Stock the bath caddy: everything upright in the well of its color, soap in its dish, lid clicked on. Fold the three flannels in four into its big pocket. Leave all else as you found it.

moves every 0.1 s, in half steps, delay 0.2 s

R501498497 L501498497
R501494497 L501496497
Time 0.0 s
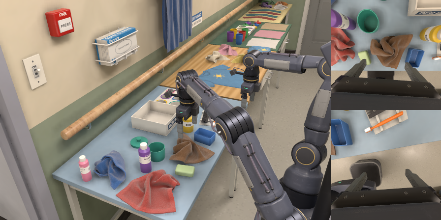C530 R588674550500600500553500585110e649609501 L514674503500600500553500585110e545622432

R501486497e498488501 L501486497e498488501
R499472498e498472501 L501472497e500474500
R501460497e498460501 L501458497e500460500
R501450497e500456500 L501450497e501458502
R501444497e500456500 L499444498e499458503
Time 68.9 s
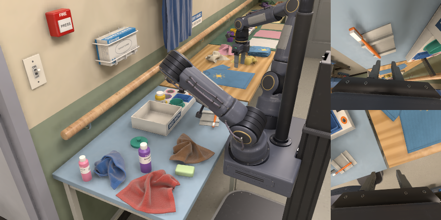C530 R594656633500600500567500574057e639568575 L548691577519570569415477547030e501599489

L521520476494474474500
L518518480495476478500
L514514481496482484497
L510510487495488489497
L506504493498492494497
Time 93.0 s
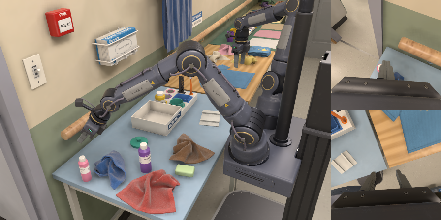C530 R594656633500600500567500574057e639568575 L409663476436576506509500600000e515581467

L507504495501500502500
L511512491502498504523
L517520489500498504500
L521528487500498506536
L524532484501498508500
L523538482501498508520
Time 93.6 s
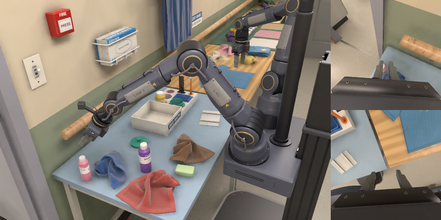C530 R594656633500600500567500574057e639568575 L411667474434575505509501600029e516581466

L516538487500498506500
L507538491500498504503
L496538495
L488538498501500502500
L485536500
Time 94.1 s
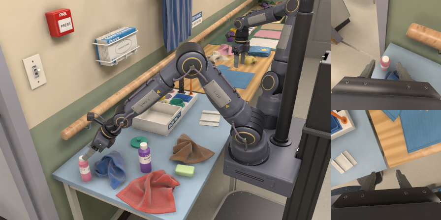C530 R594656633500600500567500574057e639568575 L415677471430571504507500600060e513583465

L485536500
L483534501
L481530501
L483528501
L483520501
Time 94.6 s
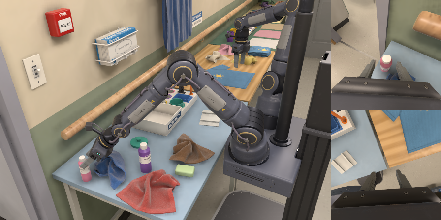C530 R594656633500600500567500574057e639568575 L410687471429571505507500600060e506590464

L485518500
L487512501
L492508501
L496504500
hold
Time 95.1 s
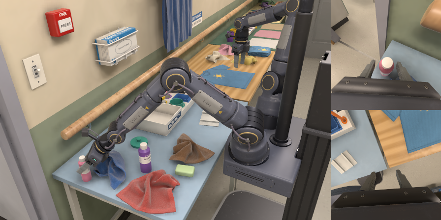C530 R594656633500600500567500574057e639568575 L406692471429571505507500600060e502594465

hold
hold
L502498499500500500494
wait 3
L502498499500500500494
hold
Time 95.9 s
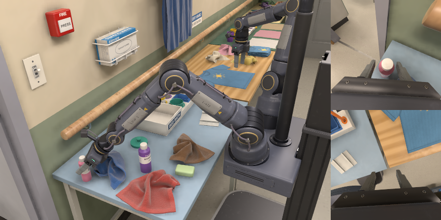C530 R594656633500600500567500574057e639568575 L405692471429571505507500600054e502595465

L502498499500500500494
hold
L502498499500500500494
hold
L502498499500500500494
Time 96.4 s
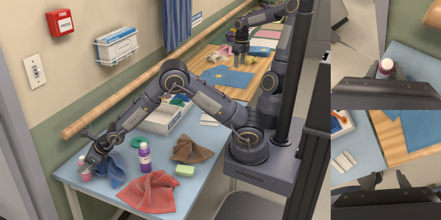C530 R594656633500600500567500574057e639568575 L405692471430571505507500600038e502595465

hold
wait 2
L502494499500500500504
L502490499
L502484499
L503478501
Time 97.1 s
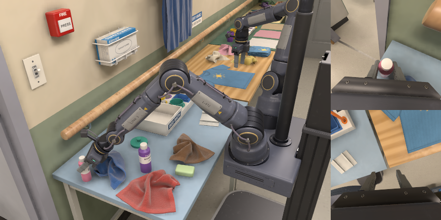C530 R594656633500600500567500574057e639568575 L405692471430571505507500600036e502594465

L503474501
L503474501
L502478499
L502484499
L500488500
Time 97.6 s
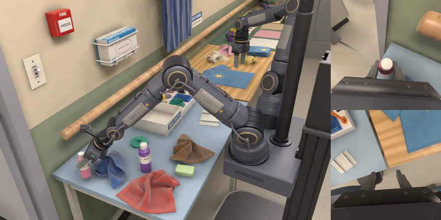C530 R594656633500600500567500574057e639568575 L406686471430571505507500600036e504592465

hold
hold
hold
L503490503
L506480504501502502500
L508466510501504502500
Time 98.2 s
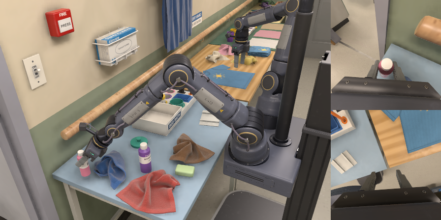C530 R594656633500600500567500574057e639568575 L405685472430571505507500600036e505591465

L511454515500506500500
L512442523500508500500
L514438529500508500500
L519446542500512500500
L527456556500516500500
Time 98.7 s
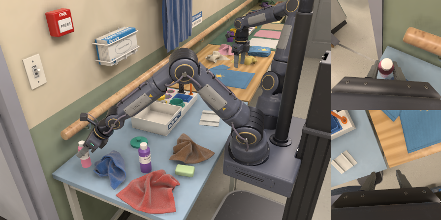C530 R594656633500600500567500574057e639568575 L408673476430571509512500599036e511585465

L535472570500520500500
L541480585501522502500
L546488591500524500500
L546490591500526500500
L548490595500528500500
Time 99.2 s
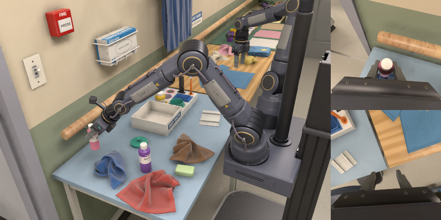C530 R594656633500600500567500574057e639568575 L417666495432570521529500596036e518579466

L547490593500526500500
L550490596502526499500
L549492592502526499500
L549490592500526500500
L549492594500526500500
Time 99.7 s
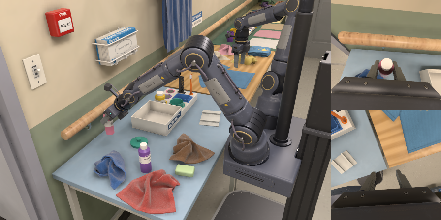C530 R594656633500600500567500574057e639568575 L429664520439571536551500586036e521577468

L549492594500526500500
L549492592500526500500
L548490591500526500500
L551490594500528500500
L550492590503526501500
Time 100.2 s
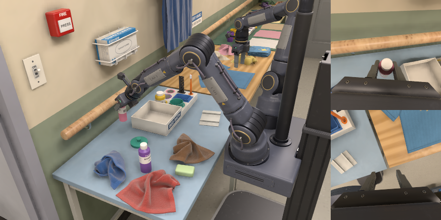C530 R594656633500600500567500574057e639568575 L441663545449571549570500572036e520578473

L551494594503526501500
L550496592500524500500
L552496589500524500500
L552496589500524500500
L552498589500524500500
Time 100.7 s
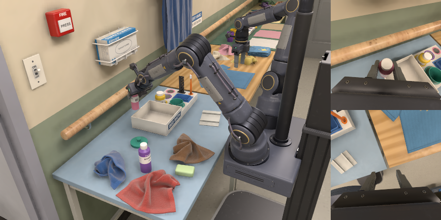C530 R594656633500600500567500574057e639568575 L454662569461571559584500554036e518580480

L552498591500524500500
L552498591500524500500
L552496589502524499500
L553496587502524499500
L553496588501524502500
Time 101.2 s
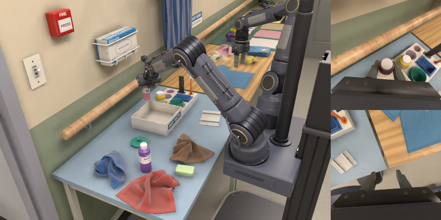C530 R594656633500600500567500574057e639568575 L467662593475571566594500535036e515585491

L553496588501524502500
L551498587502524499500
L549498584502524499500
L550500585500522500500
L546502581501520502500
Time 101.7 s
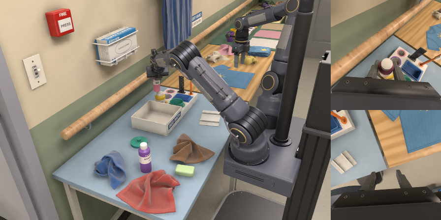C530 R594656633500600500567500574057e639568575 L480662616490571570599500514036e512594505

L542510576500518500500
L538514571502516499500
L534518568502512499500
L529520561501510502500
L529524555501510502500
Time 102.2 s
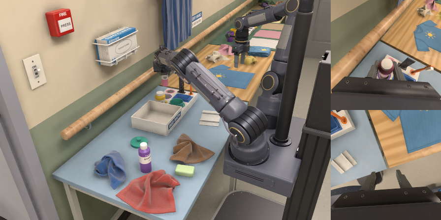C530 R594656633500600500567500574057e639568575 L491665636501571571600500498036e514607521

L524526548502508499500
L515528533502506499500
L511532521
L505532511
L505532507
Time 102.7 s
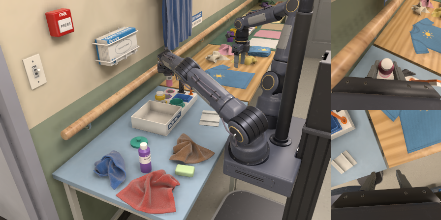C530 R594656633500600500567500574057e639568575 L496673648506571570600500492036e517620532

L501528502
L502522499
L501514497
L501508497
hold
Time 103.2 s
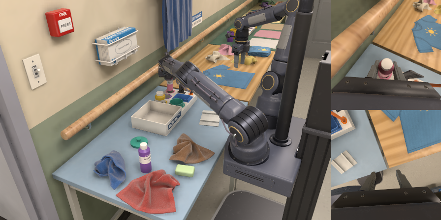C530 R594656633500600500567500574057e639568575 L497680649506571571600500492036e517624534

hold
L501496497
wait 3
L500498496
hold
hold
L500496496
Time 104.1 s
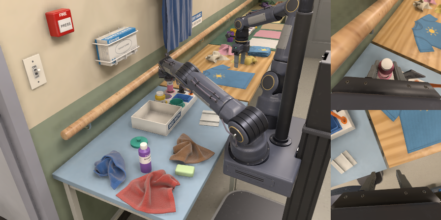C530 R594656633500600500567500574057e639568575 L497681649506571571600500492036e517624534

hold
hold
L499498498
L501500497
L501504497
L501508497
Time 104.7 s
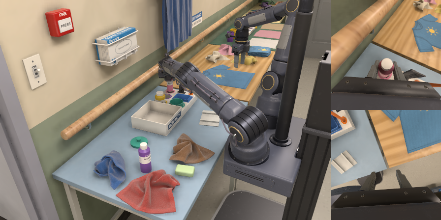C530 R594656633500600500567500574057e639568575 L496681649506571571600500492036e517624534

L501512497
L501516497
L501518497
L501520497
L501518497
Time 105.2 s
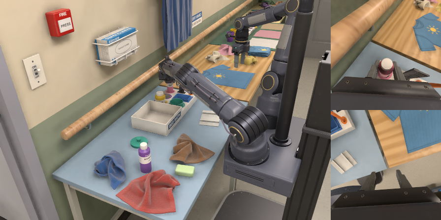C530 R594656633500600500567500574057e639568575 L496685649506571571600500492036e517626534

L500518496
L501516497
L501514497
L501508497
L501504497
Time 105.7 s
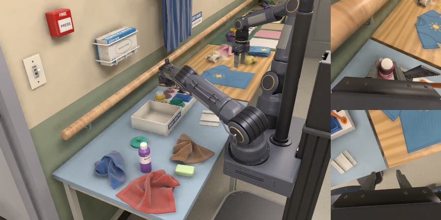C530 R594656633500600500567500574057e639568575 L497690649506571571600500492036e516629535

hold
hold
hold
hold
hold
